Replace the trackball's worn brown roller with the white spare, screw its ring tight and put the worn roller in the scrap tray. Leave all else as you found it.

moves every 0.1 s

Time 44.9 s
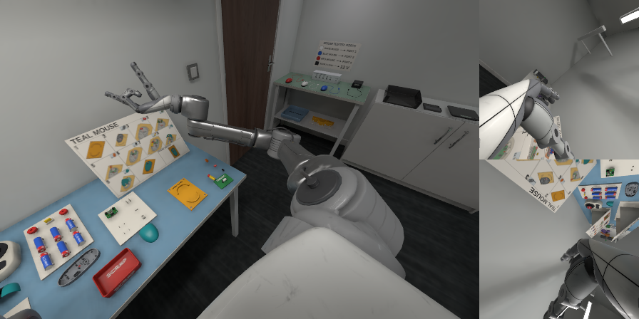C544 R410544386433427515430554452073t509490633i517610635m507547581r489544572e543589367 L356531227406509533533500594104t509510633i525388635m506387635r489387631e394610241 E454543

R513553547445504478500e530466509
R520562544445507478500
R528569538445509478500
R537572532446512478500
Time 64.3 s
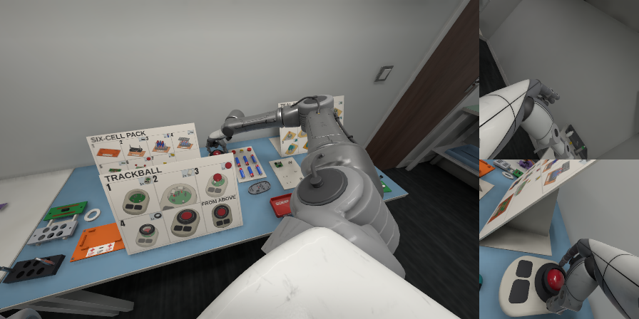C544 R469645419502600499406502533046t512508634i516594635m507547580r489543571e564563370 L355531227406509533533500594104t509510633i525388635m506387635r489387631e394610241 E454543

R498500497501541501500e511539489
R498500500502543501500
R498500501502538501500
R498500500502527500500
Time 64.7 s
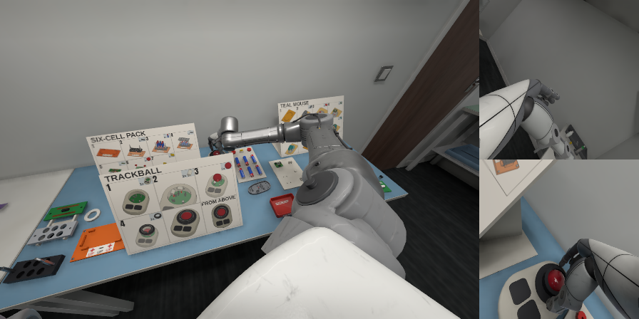C544 R468645418500600499438501578046t512508634i516594635m507547580r489543571e565576367 L355531227406509533533500594104t509510633i525388635m506387635r489387631e393610241 E454543

R499500500501514500500
hold
hold
hold
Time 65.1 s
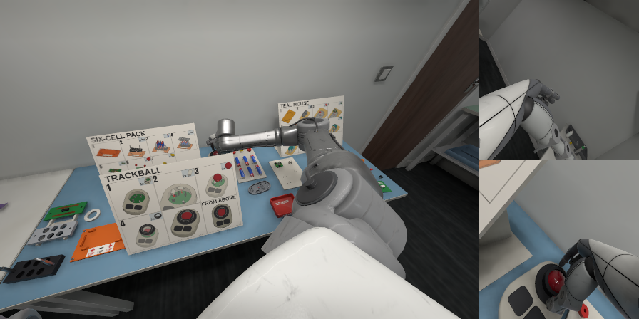C544 R468645419500600500448500585046t512508634i516594635m507547580r489543571e564579366 L356531227406509533533500594104t509510633i525388635m506387635r489387631e394610241 E454543

Rt500501500i500497500
Rt500503500i500495500
Ri500495500
Rt500503500i500495500
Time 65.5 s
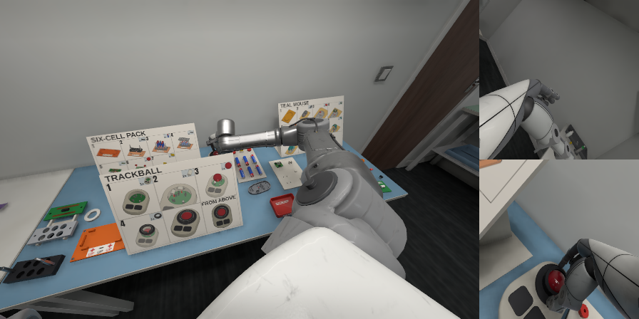C544 R468645419500600500448500585041t512510634i516589635m507547580r489543571e564579366 L355531227406509533533500594104t509510633i525388635m506387635r489387631e394610241 E454543

Rt500502500i500495500
Rt500502500i500495500
Rt500502500i500495500
Ri500499500
Rt499500500i501497500
Rt500511499i501486498m500500498r500500498
Rt501522497i502476495m500500496r500500497
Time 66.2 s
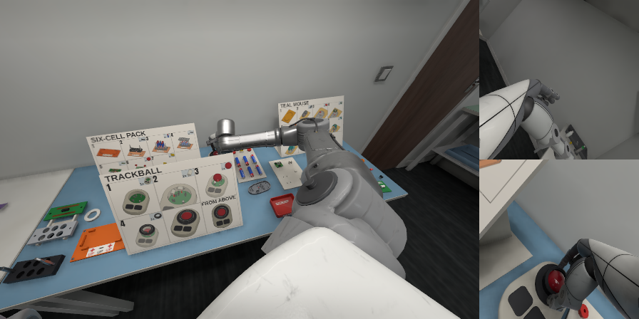C544 R468645419500600500448500585036t512513634i516583635m507547579r489543570e564579366 L356531227406509533533500594104t509510633i525388635m506387635r489387631e394610241 E454543

Rt502528495i503471493r500500497
Rt501527495m500500497r500500497
R500499498t502529494i504470492m500500497r500500497
R500499498500496500500t502529494m500500497r500500497
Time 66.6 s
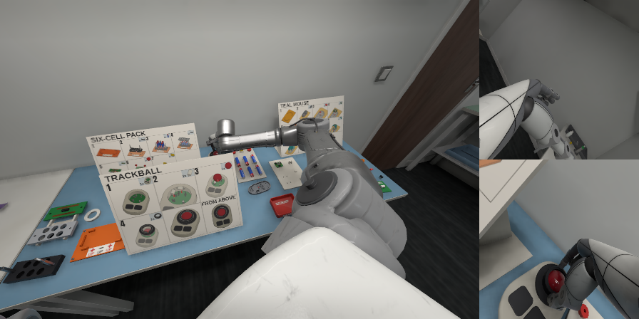C544 R468646419500600500447500585034t513514634i516582635m507547575r489543566e564579366 L356531227406509533533500594104t509510633i525388635m506387635r489387631e394610241 E454543

R500499498500487500500t502528495m500500497r500501497
R500499498500475500500t502528495m500500497r500501497
R500500497500463500500t502528495m500500497r500501497
R501500497500457500500t502529494m500500497e496467509
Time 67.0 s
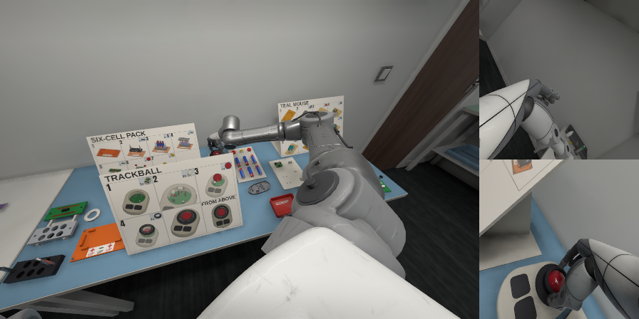C544 R468646419501600500418500558034t513514634i516582635m507547571r489545562e566574367 L355531227406509533533500594104t509510633i525388635m506387635r489387631e393611241 E454543

R501499498500459500500t502528495m500501497r500501498
R502499499500462500500t502528495
R501499499499462500500t502529494m500501498r500502499
R501499499499460500500t501529494m500501499
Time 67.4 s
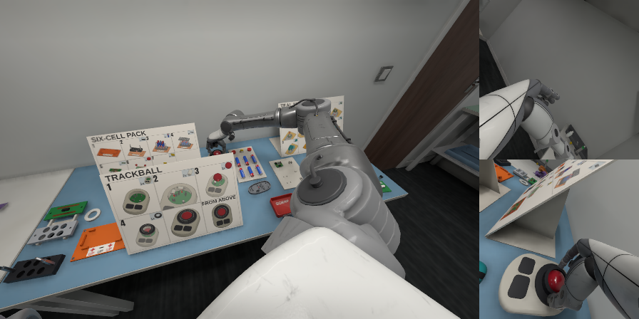C544 R468645419500600501400500506035t513514634i517582635m507548568r489546560e561565371 L355531227406509533533500594104t509510633i525388635m506387635r489387631e394610241 E454543

R501499498499458500500t502529494
R501499498499455500500t502528495
R500498498499457500500t502528495
R500498498499463500500t502528495
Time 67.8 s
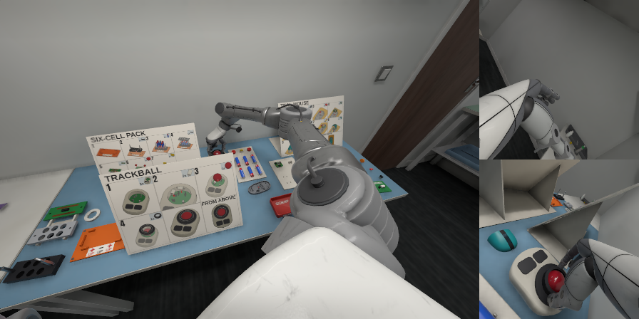C544 R468645418499600500414499449035t513514634i517582635m507549567r489547560e547571372 L356531227406509533533500594104t509510633i525388635m506387635r489387631e393610241 E454543

R500498498499475499500t502528495
R500498498500487499500t502528495
R500499498500496499500t502529495
Rt502529494
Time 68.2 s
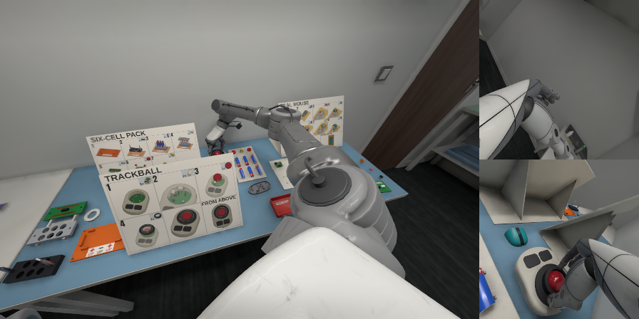C544 R468645418499600500424499435035t513514634i517582635m507549567r489547560e539573372 L356531227406509533533500594104t509510633i525388635m506387635r489387631e393610241 E454543

Rt502529494
Rt501516498i501483497
R500498499t500502500i500498500
Rt500499500i500501500
hold
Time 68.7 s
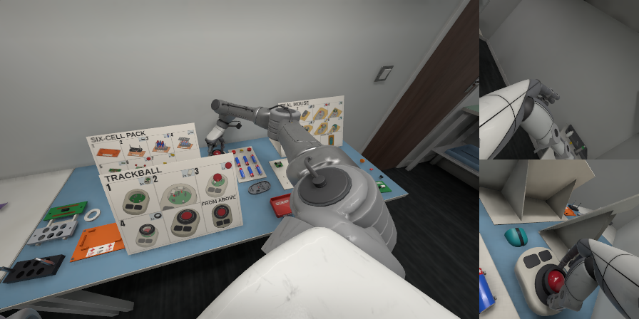C544 R468645418500600500424500435038t512512634i517584635m507549567r489547560e538573372 L356531227406509533533500594104t509510633i525388635m506387635r489387631e393610241 E454543

Ri500501500
R501497499t500499500
Rt499496500i500504500
R502496500t499493500i500510500m500499505r500498505
R502496499500505500500t500496500m500498508
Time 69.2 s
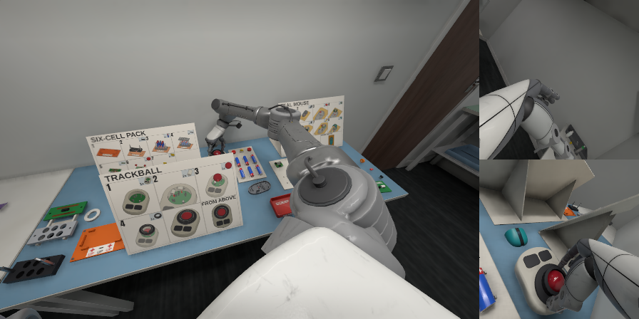C544 R469645418500600500424500435045t512508634i517589636m507548569r489546561e539572372 L356531227406509533533500594104t509510633i525388635m506387635r489387631e394610241 E454543

R501497499500514500500t500499500i500505500m500499509r500499506
R501499498500526500500t500502500m500500506r500499506
R501499498501538500500i499499500m500500504r500499505e540490498
R501499498501544500500m500500503
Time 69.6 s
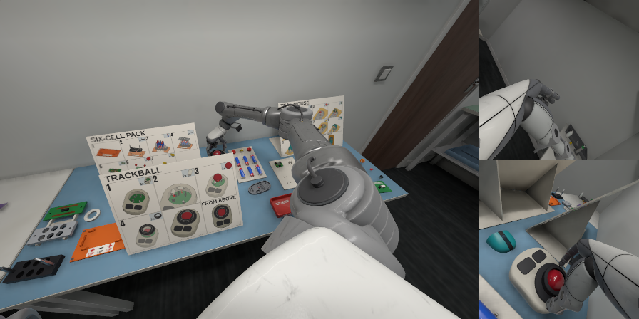C544 R469644419501600500407501464047t512508634i516594636m507547578r489544570e550570371 L356531227406509533533500594104t509510633i525388635m506387635r489387631e394610241 E454543

R501498497501544500500i500499500r500500502
R500499497500542501500
R499499497500540502500
R499500496501538502500e517509494
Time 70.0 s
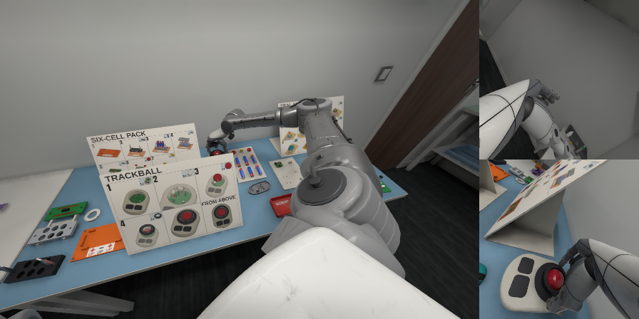C544 R469644419502600499403502523046t512508634i516593636m507547580r489544571e563564370 L355531227406509533533500594104t509510633i525388635m506387635r489387631e394611241 E454543

R498500496501538501500e514532490
R498500498501543501500e507542489
R499500500501543501500
R498501501502536501500
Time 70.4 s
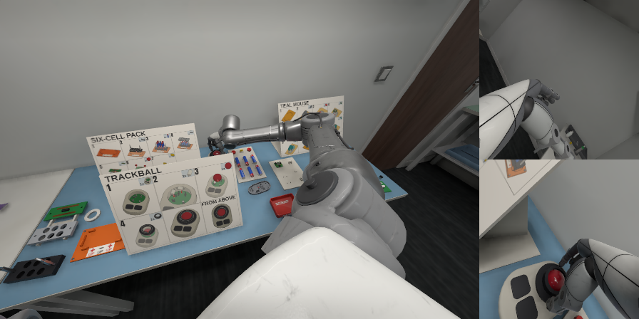C544 R468645418500600499431501572046t512508634i516593636m507547580r489544572e566576366 L355531227406509533533500594104t509510633i525388635m506387635r489387631e393611241 E454543

R498501500502523500500
R499500499501511500500
hold
R501499499
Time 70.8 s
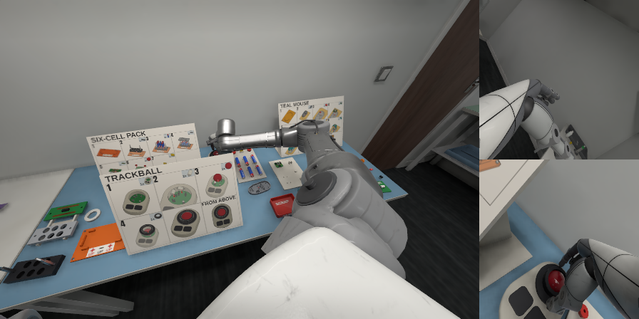C544 R468645419499600500448500585046t512508634i516593636m507547580r489544572e565581366 L356531227406509533533500594104t509510633i525388635m506387635r489387631e394611241 E454543

hold
Rt501502500i500497500
Rt501504500i500496500
Ri500496500
Rt501503500i500496500
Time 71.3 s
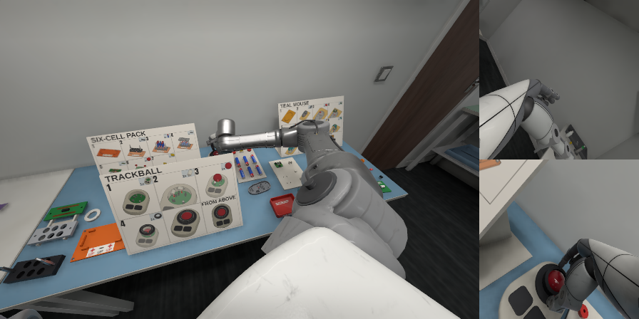C544 R468645419500600500447500585041t512511634i516590636m507547580r489544572e565581366 L355531227406509533533500594104t509510633i525388635m506387635r489387631e394611241 E454543

Rt501503500i500495500
Ri500495500
Rt500498500i500495500
Rt500504500i500495499
Rt501516499i501485498m500500497r500500497
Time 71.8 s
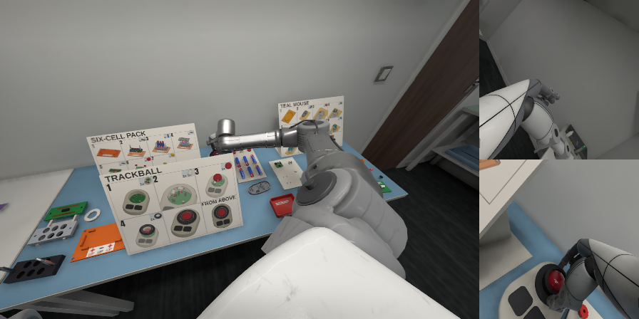C544 R468645419500600500447500585037t512512634i516585635m507547580r489544571e565581366 L356531227406509533533500594104t509510633i525388635m506387635r489387631e394611241 E454543

Rt502526496i503475494
Rt502528495i503472493m500500496r500500497
R500499498t502529495i503470493m500500497r500500497
R500499498500495499500t502528495m500500497r500500497
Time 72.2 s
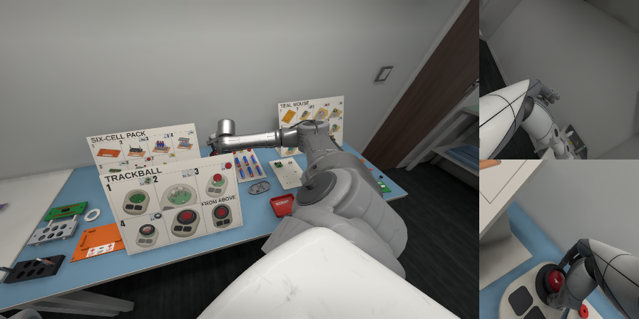C544 R468645419500600500447500585035t513514634i517584635m507547575r489544567e565581366 L356531227406509533533500594104t509510633i525388635m506387635r489387631e394611241 E454543

R500499498500485499500t502529494i503471493m500500497r500500497
R501499498500473500500t502528495m500500497r500501497
R501499497500461500500t502528494m500500497r500501497
R501499498500456500500t502528495m500500497r500501497
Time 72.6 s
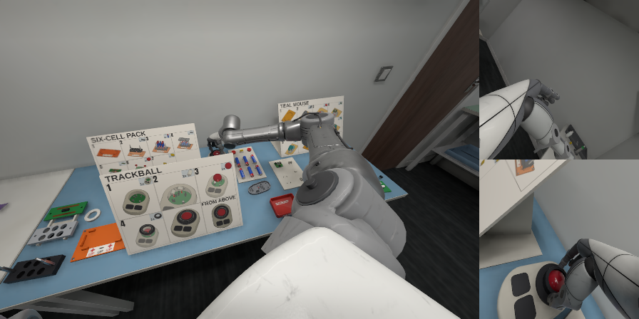C544 R468645419501600500416501555034t513515634i517584635m507547571r489545563e566574367 L356531227406509533533500594104t509510633i525388635m506387635r489387631e394611241 E454543

R501499499499459501500t502528495m500500497r500501497e487468511
R501499499499461500500t502528495m500501497
R501499499500461500500t502528495r500501499
R501498499500459500500t502528495m500501499
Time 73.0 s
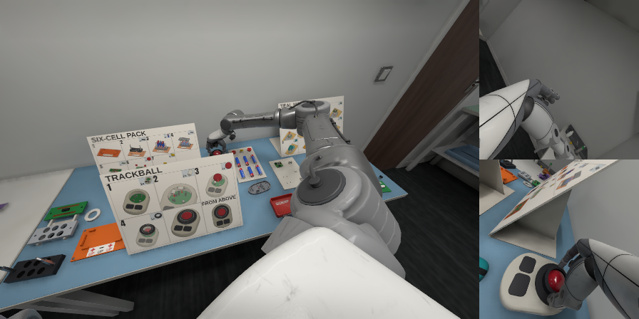C544 R468645419500600501400500502035t513515634i517584635m507548568r489546561e561566371 L355531227406509533533500594104t509510633i525388635m506387635r489387631e394611241 E454543

R501498499499457500500t502528495
R500498498499454500500t502528495
R500498497499458500500t502528495
R500498497499466499500t502528495
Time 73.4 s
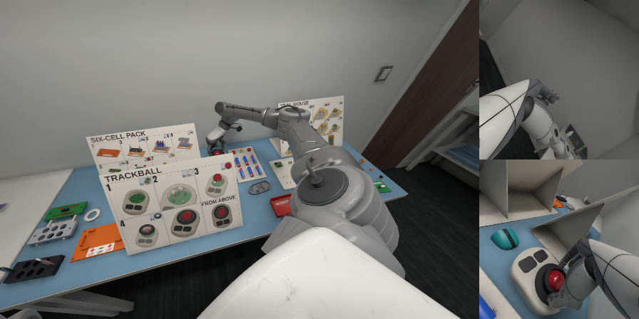C544 R469645418499600501416499446035t513515634i517583635m507548568r489546561e546572372 L356531227406509533533500594104t509510633i525388635m506387635r489387631e394611241 E454543

R500495497499479499500t502528495
R500493497t502528494
R500489498500498499500t502529494
R501488498t502529494
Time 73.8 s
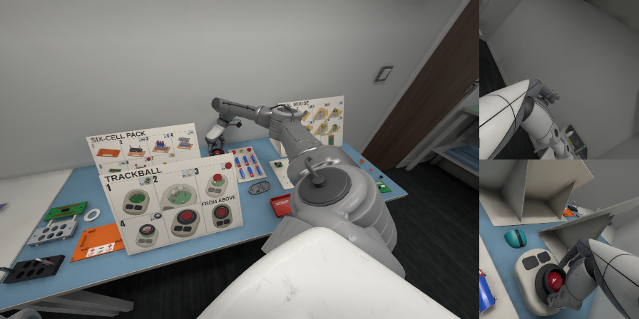C544 R468642418500600500424500435035t513514634i517583635m507548568r489546561e540572372 L356531227406509533533500594104t509510633i525388635m506387635r489387631e394610241 E454543

R500490498t502528495
Rt502528495
Rt502528494
R500498499t502529494
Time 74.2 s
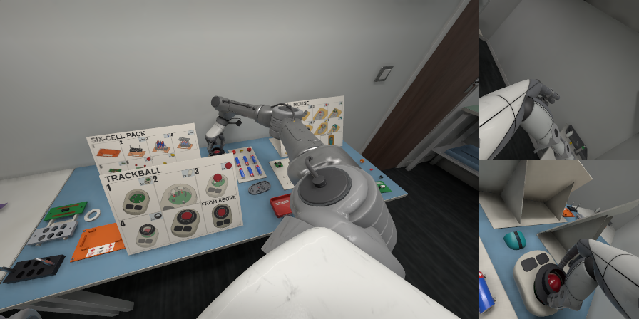C544 R468641418500600500424500435035t513514634i517583635m507548568r489546561e540571373 L356531227406509533533500594104t509510633i525388635m506387635r489387631e394610241 E454543

Rt502529494
R501492498t502528495
R503484498500501500500t502528495e502491502
R515481500500506500500t502528494e518488501
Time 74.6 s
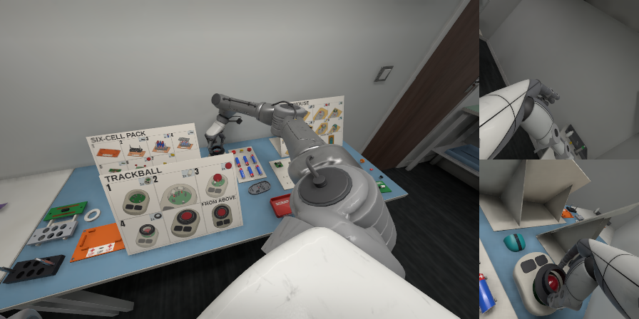C544 R469637418500600500423500436035t513514634i517583635m507548568r489546561e541570373 L356531227406509533533500594104t509510633i525388635m506387635r489387631e394611240 E454543

R532483502500513500500t502529494e538487498
R548490504500519500500t502529494e552487494
R556495505500521500500t502528495e556484489
R558498505500522501500t502528495e553483487
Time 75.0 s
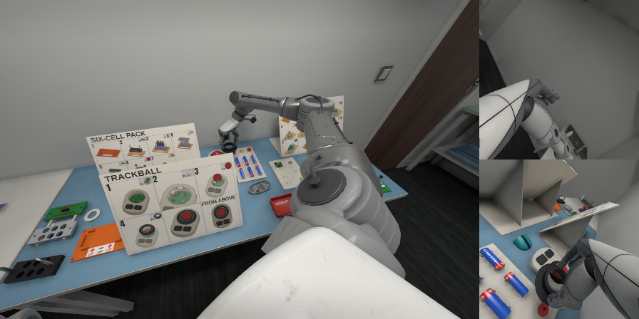C544 R488634421501600500409501459035t513514634i517583635m507548568r489546561e561563370 L356531227406509533533500594104t509510633i525388635m506387635r489387631e393610241 E454543

R557498505500522501500t502528494
R557499505500522500500t502529494
R558499505500522500500t502529494
R557503505500523500500t502528495
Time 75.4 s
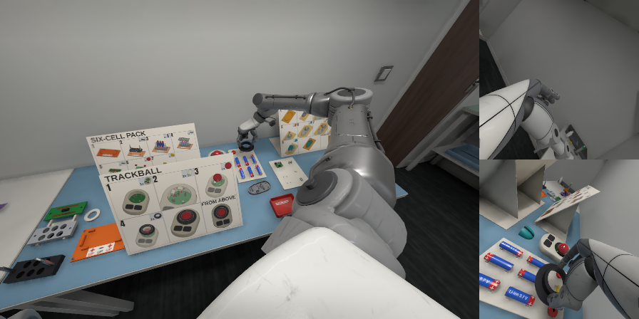C544 R512634424500600501401500490035t513514634i517583635m507548568r489546561e581554363 L355531227406509533533500594104t509510633i525388635m506387635r489387631e393611240 E454543

R557508505500523500500t502528495
R551518504499522500500t502528494
R544526504500521500500t502529494
R532530503500516500500t502529494
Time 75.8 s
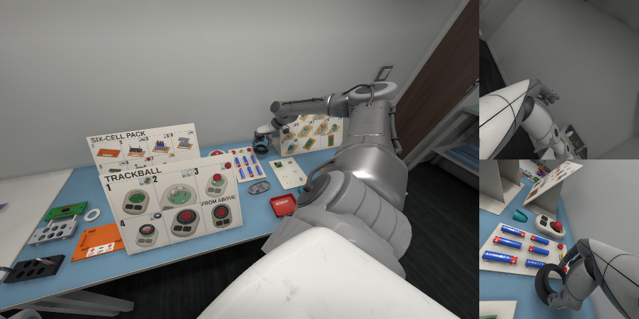C544 R532643426500600500402500520035t513514634i517583635m507548568r489546561e591549357 L355531227406509533533500594104t509510633i525388635m506387635r489387631e393611241 E454543

R522528501500511500500t502528495e501509500
R512523500500506500500t502528495
R504516499501503500500t502528494
R501509498t502529494
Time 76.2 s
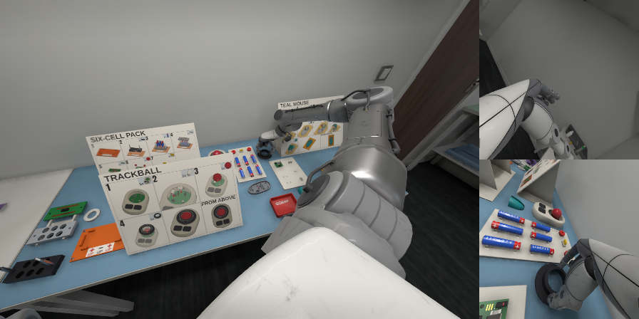C544 R536652426499600500404500528035t513514634i517583635m507548568r489546561e592552356 L355531227406509533533500594104t509510633i525388635m506387635r489387631e393610241 E454543

R500503498t502529494
Rt502528494
Rt502528495
Rt502526495i502474494
Rt501512499i501488499
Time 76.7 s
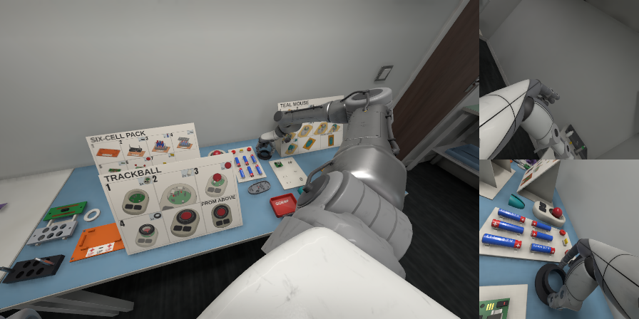C544 R536652426500600500404500528035t513514634i516583635m507548568r489546561e591552357 L355531227406509533533500594104t509510633i525388635m506387635r489387631e393610241 E454543

R500499499t500499500i501500500
Ri501500500
Ri500501500
Rt500500499
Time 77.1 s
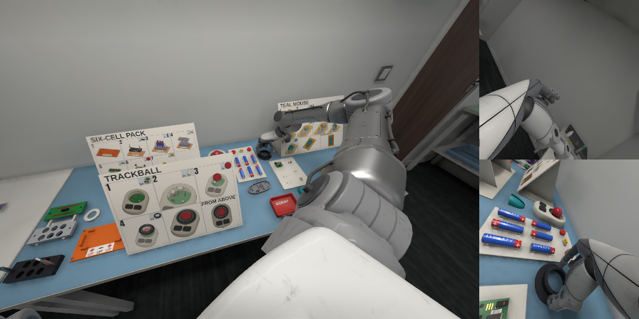C544 R536652426500600500404500528039t512512634i517586636m507548568r489546561e591552357 L355531227406509533533500594104t509510633i525388635m506387635r489387631e393610241 E454543

Rt500499500i500501500
R500498498t500496500i500503500
R500496498
R500491499t500499500i500503500m500499503r500499503
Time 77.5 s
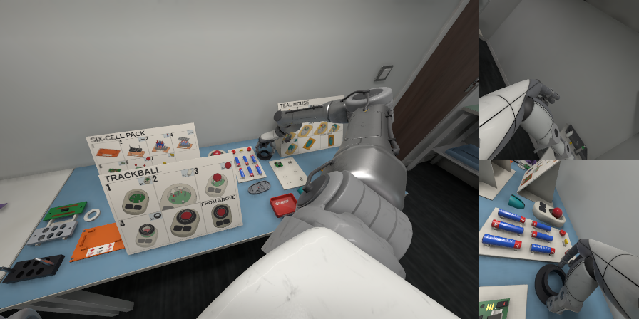C544 R536652426500600500404500528043t512509634i517589636m507548568r489546561e592552357 L355531227406509533533500594104t509510633i525388635m506387635r489387631e393610241 E454543

R500483499t500502500i499502500m500499507r500499506
R495473498501499500500m500498508r500499506
R487464496503497500500m500500507r500499506
R473467494505495500500m500500505r500498505
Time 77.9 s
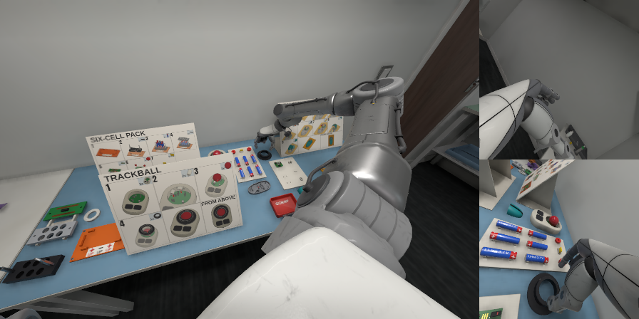C544 R532640426500600503403499526041t512511634i516590636m507547577r489544569e593545355 L355531227406509533533500594104t509510633i525388635m506387635r489387631e393610241 E454543

R459477493507493500500
R449488492508492500500m500500502
R445495491508492499500
R444498490509492499500
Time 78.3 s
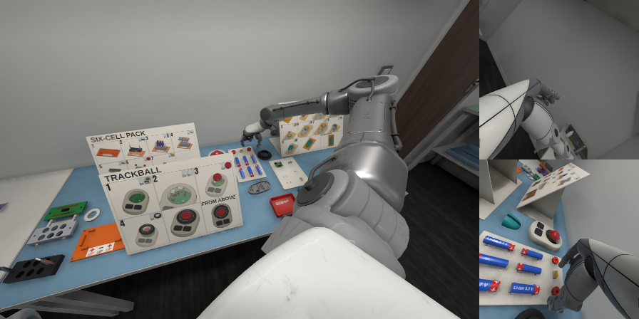C544 R512636424500599513401498515041t512511634i516590636m507547580r489543571e590545357 L355531227406509533533500594104t509510633i525388635m506387635r489387631e393610241 E454543

R444499490509492500500e481512513
R445499490509493500500e479516514
R445499490509493500500e477520514
R447500491509493499500
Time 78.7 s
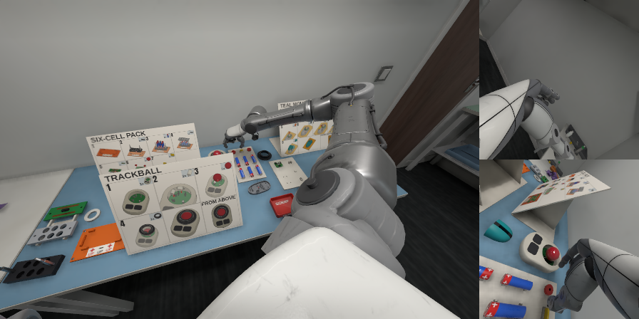C544 R489636421499597525400498504041t512511634i516590636m507547580r489543571e582551363 L355531227406509533533500594104t509510633i525388635m506387635r489387631e393610241 E454543

R449500491508493499500
R455500492507494499500
R464499494506495499500
R474499495505496500500
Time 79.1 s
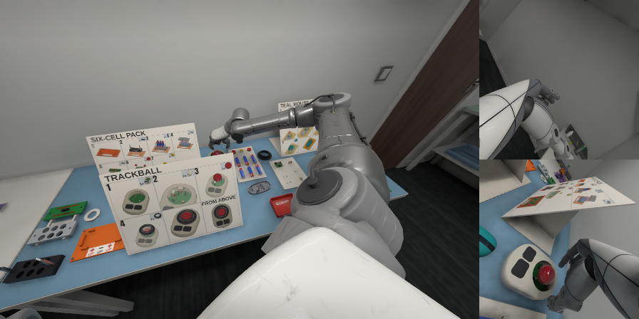C544 R472637419499594533400501496041t512511634i516590636m507547580r489543571e573559367 L355531227406509533533500594104t509510633i525388635m506387635r489387631e394610241 E454543

R482499496504497500500
R490499497
hold
hold
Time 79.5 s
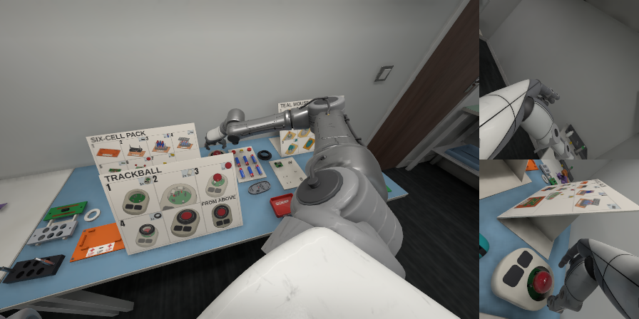C544 R468637418498593536400501494041t512511634i516590636m507547580r489543571e570562368 L356531227406509533533500594104t509510633i525388635m506387635r489387631e393610241 E454543

hold
R501505498
R501511498500500501500
R501517498
R501518498
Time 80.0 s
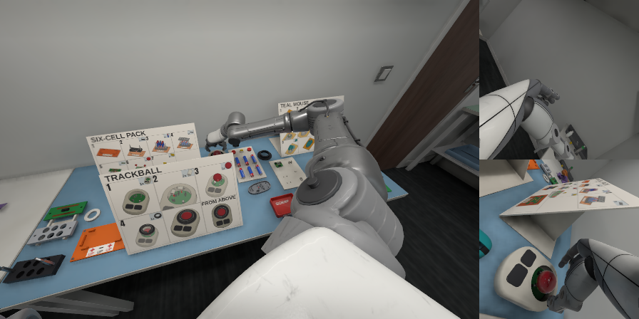C544 R468640418498593535400500494041t512511634i516590636m507547580r489543571e570564368 L355531227406509533533500594104t509510633i525388635m506387635r489387631e393610241 E454543

R500516498
R500511498
hold
hold
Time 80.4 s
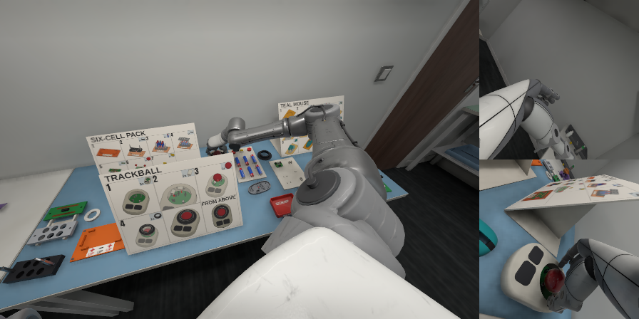C544 R469646418498594535400500494041t512511634i516590636m507547580r489543571e569568367 L355531227406509533533500594104t509510633i525388635m506387635r489387631e393610241 E454543

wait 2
Rt500502500i500497500
Rt501504501i500495500
hold
Rt500503500i500495500
